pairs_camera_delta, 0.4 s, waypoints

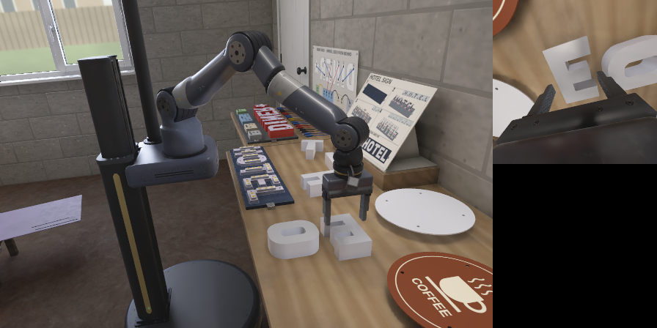R 252 137 841, 6 92 38, -99 11 -11, 84. Base. Camera 540, -7 -92 -38

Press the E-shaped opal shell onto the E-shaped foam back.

position x=+2 y=+3 z=-1 rotation rx=-0.2 ry=+0.1 rz=-0.2
